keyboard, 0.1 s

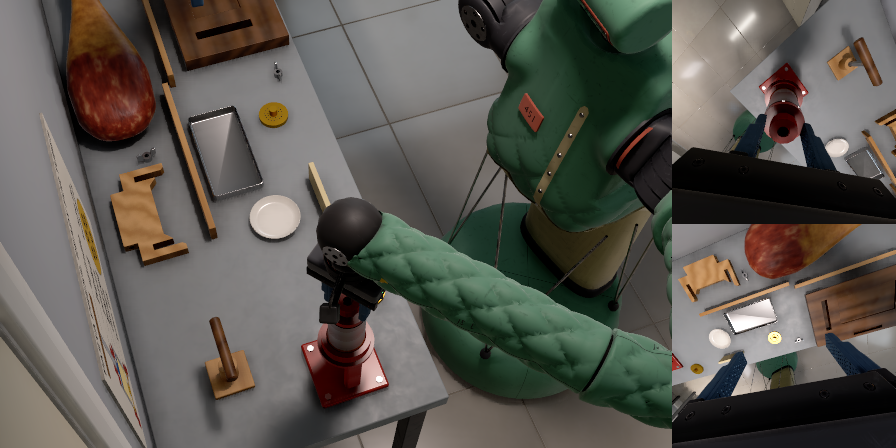R -237 1094 1142, 0 100 0, -26 0 97, 110. L 31 1182 564, 0 100 0, -85 0 53, 48. Camera 1439, 1 86 51, 100 -1 0

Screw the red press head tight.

L> f1 q12
